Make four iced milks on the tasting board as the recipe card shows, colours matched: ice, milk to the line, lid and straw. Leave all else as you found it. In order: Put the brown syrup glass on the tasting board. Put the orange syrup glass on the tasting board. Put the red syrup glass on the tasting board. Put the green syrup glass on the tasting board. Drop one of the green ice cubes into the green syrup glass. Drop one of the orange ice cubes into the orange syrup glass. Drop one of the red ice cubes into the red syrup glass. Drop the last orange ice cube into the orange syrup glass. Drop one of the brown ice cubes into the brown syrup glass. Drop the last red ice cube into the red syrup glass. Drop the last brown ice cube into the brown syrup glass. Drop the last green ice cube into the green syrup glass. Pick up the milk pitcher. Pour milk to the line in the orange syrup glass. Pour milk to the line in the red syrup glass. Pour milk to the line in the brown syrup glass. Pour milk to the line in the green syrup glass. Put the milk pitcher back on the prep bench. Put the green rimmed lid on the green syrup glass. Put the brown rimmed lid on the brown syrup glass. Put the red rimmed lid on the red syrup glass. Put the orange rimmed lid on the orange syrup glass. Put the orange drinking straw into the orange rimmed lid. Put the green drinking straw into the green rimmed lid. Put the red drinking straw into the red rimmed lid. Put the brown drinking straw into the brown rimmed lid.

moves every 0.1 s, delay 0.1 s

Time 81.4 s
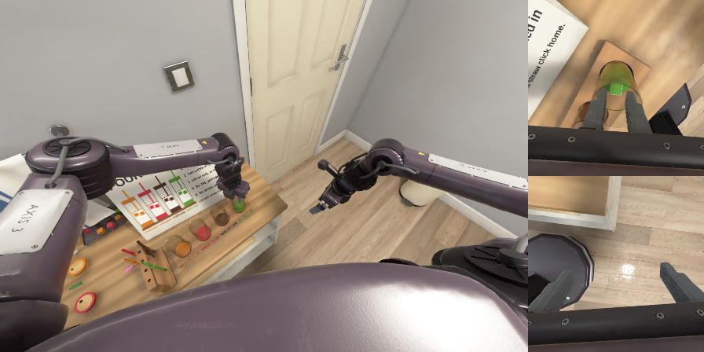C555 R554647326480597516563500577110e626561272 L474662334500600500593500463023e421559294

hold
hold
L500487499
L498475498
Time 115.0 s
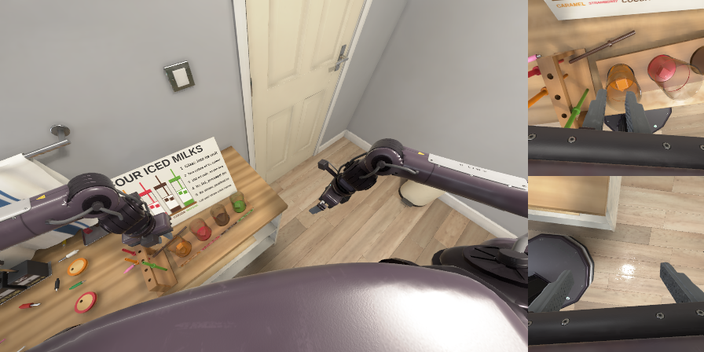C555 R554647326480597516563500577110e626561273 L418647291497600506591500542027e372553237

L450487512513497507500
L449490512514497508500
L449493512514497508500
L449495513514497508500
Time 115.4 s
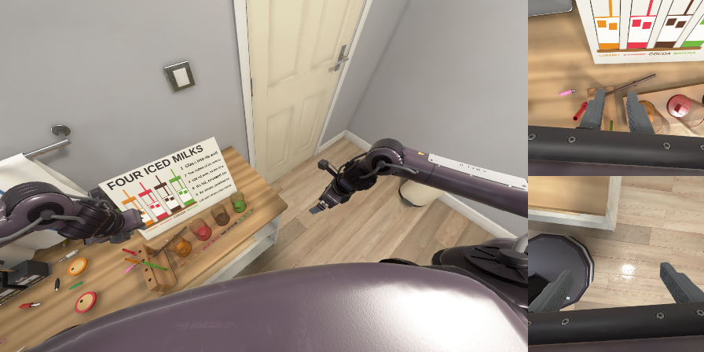C555 R554647326480597516563500577110e626561273 L397641296485596524588502547027e372551218

L449498513514497508504
L449502512514497507500e506500475
L450506511514497507500
L453513511514497507500
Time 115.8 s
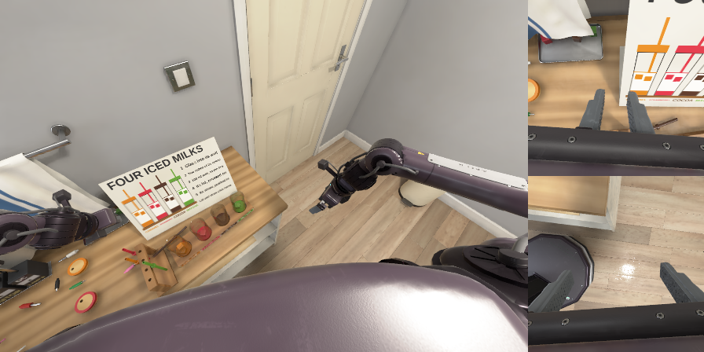C555 R554647326480597516563500577110e626561273 L374641302473587542586502551031e374550205

L457522509512498507500
L463530509511498506500
L468535508510498505500
L472537507509499505500
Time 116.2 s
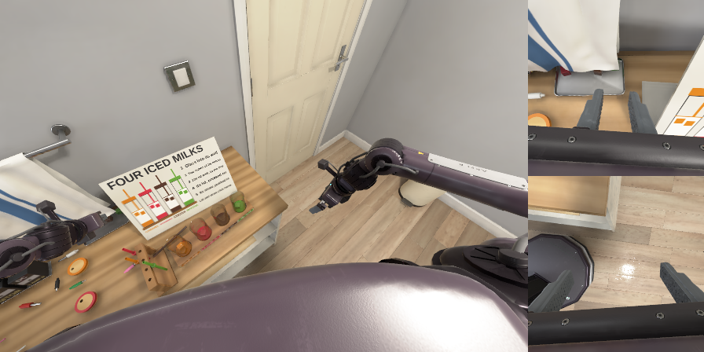C555 R554646327480597516563500577110e626561273 L354650307463575555584501555031e374550207

L476535506508499504500
L483527504506499503500
L489518502504499502500
L496509501502500501500
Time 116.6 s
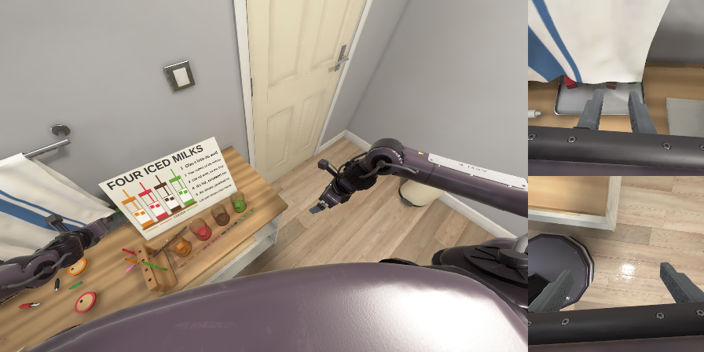C555 R554646326480597516563500577110e626561273 L343664309457566562582500557031e372556220

hold
hold
hold
L498509504
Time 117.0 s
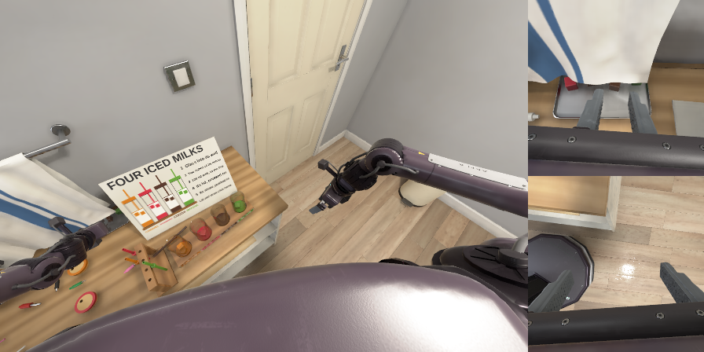C555 R554646326480597516563500577110e626561273 L341666309457564563582500557031e372557223

L494519510
L493523513
L493522513
L493517511
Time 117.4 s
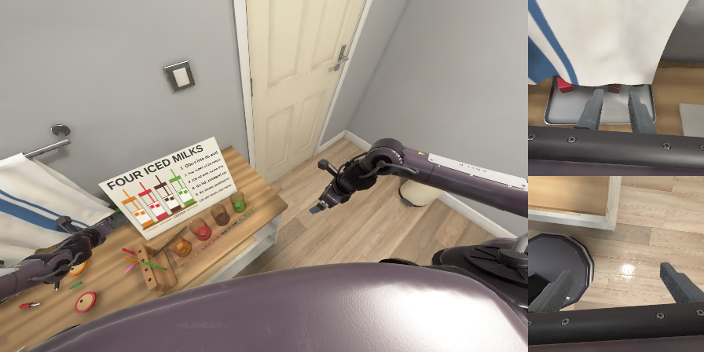C555 R554647326480597516563500577110e626561273 L339673313457564563583500556031e373562231

L493512510
L493509509
L495508509
L497504505
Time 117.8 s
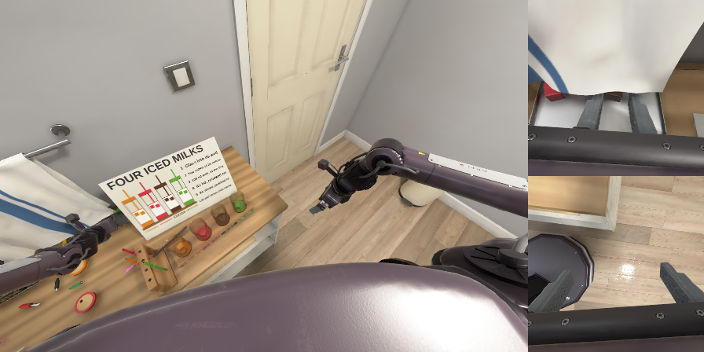C555 R554646326480597516563500577110e626561273 L335680318457564563583500556031e375568238

L500501501
hold
L501499499500500500497
hold
hold
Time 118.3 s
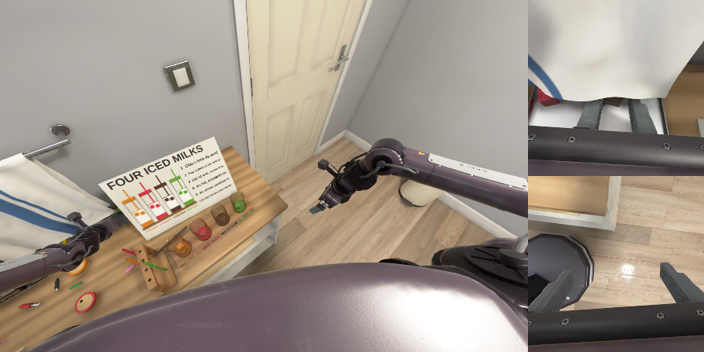C555 R554646326480597516563500577110e626561273 L335682320457564563582500557031e376570240

hold
L501499499500500500497
hold
L500498499500500500497
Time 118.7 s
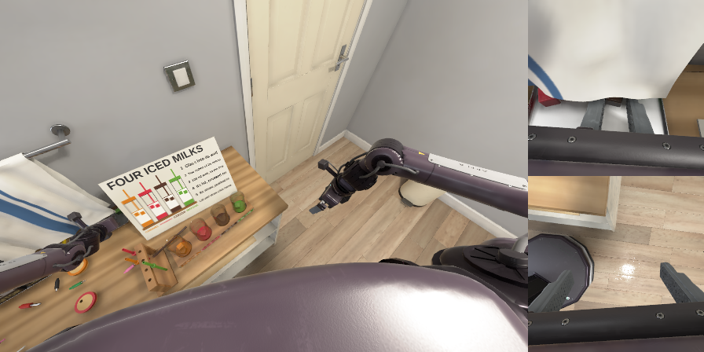C555 R554646326480597516563500577110e626561273 L335682320457564563582500557026e376570240

hold
L501499499500500500497
hold
L501499499500500500497
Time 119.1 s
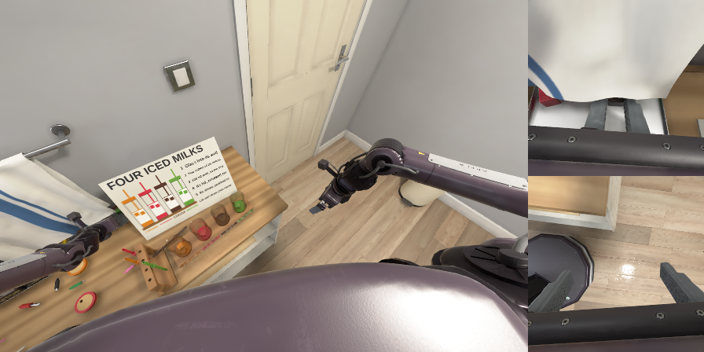C555 R554646326480597516563500577110e626561273 L335681320457565563582500557020e376570240

hold
hold
L500499500501500501497
hold
L501499499500500500500
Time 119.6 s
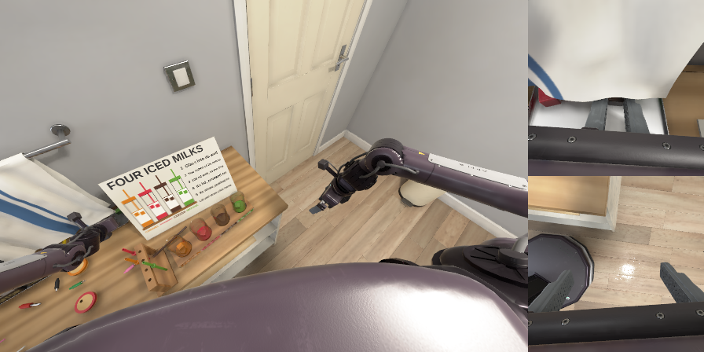C555 R554646326480597516563500577110e626561273 L334682320457564563582500557019e376570240

hold
L502498498
L506493491
L512487482
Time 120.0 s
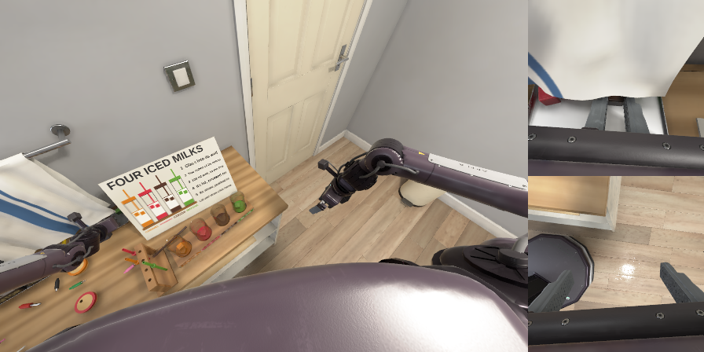C555 R554646326480597516563500577110e626561273 L335681319457564563582500557019e376570239

L517483476
L520480475499501500500
L523475478498503500500
L527471481497504500500
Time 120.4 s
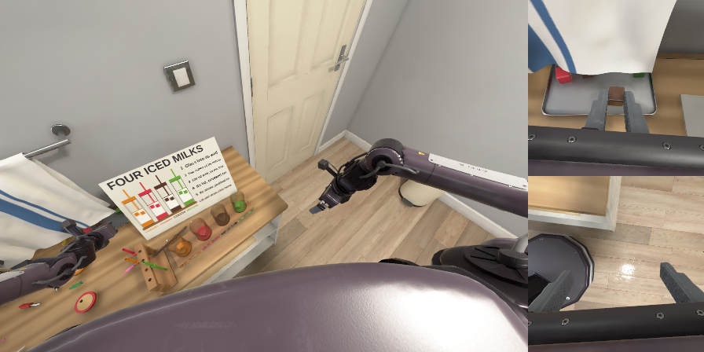C555 R554646326480597516563500577110e626561273 L343673309457565563583501556019e373563229

L531466484495506500500
L534462487493507499500
L535460488493508499500
L535461488493508499500
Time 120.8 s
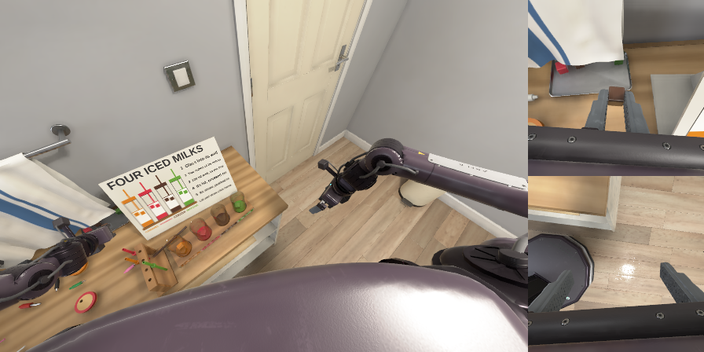C555 R554647326480597516563500577110e626561273 L357658303463571561588504548019e373552212

L535461488492508499500
L536461488492509500500
L538464489492509500500
L542469491491510499500
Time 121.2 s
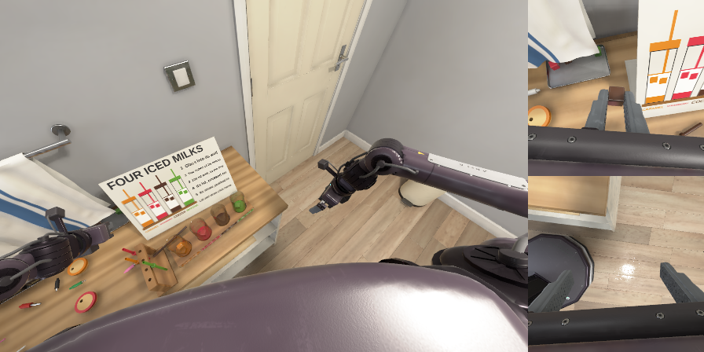C555 R554647327480597516563500577110e626561273 L372641298471577557593509535019e377545197

L547477495489511499500
L551485498488512499500
L553493502487513499500
L554498504487513499500
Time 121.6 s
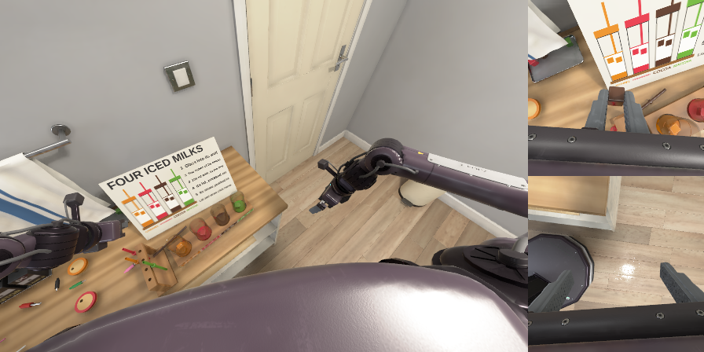C554 R554647327480597516563500577110e626561273 L393632297482586548598511517019e377545197

L555500505487513499500
L555501504487513499500
L554503506487513499500e499513576
L553505509487512499500e508510580
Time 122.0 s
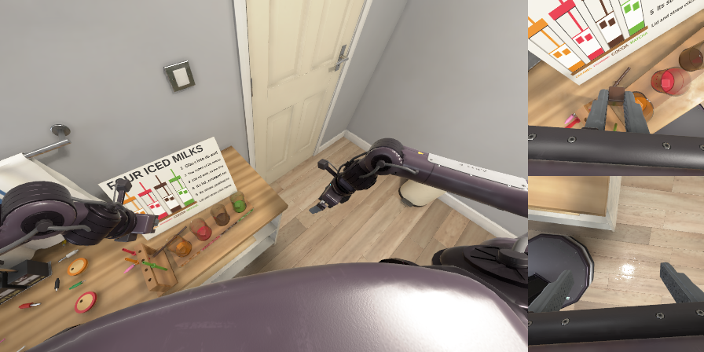C555 R554646326480597516563500577110e626561273 L417633299492594533599511495019e372552221

L551508513488512499500e517505578
L550513516488512499500e524497575
L544516522489512499500e531488569
L540519525490511499500e537485562
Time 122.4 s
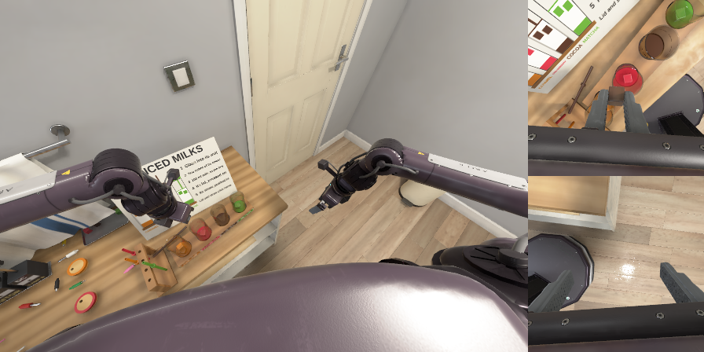C555 R554647326480597516563500577110e626561273 L439637305497599516596507475019e378553254

L537520526491510499500e538495552
L533518524492509499500e538506542
L526514518494507499500
L518509512496505499500
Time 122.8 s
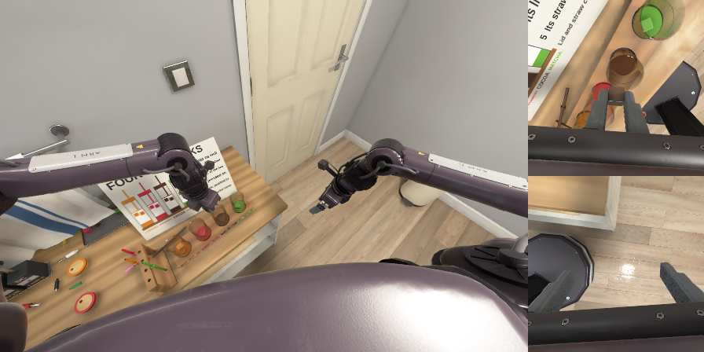C555 R554647326480597516563500577110e626561272 L454646317500600502592501460019e394551278

L508505505498503499500
hold
hold
hold
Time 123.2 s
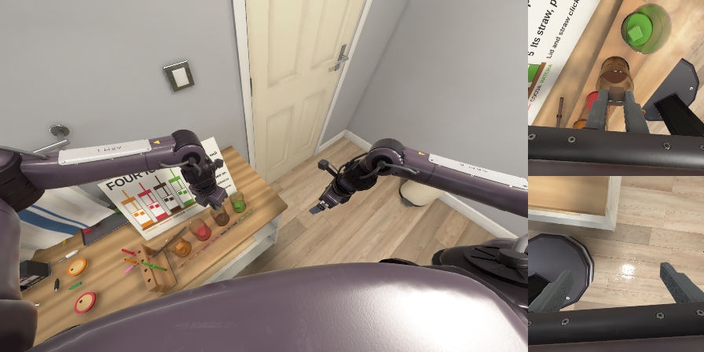C555 R554647326480597516563500577110e626560272 L458648319500600499590499457019e399553283

hold
hold
hold
L498500499
hold
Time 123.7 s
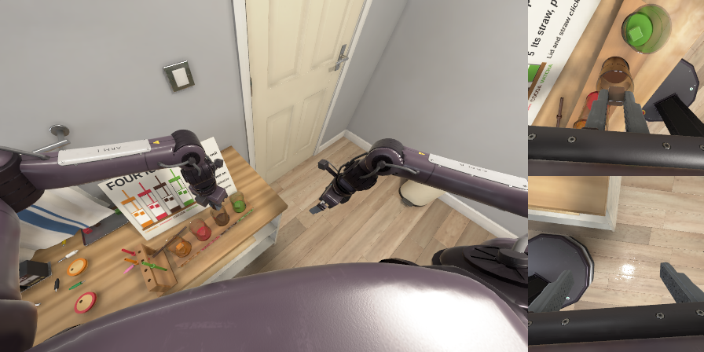C555 R554647326480597516563500577110e626561272 L458648319501600500590499457019e399553283

hold
hold
L499509498500500501500
L499518497
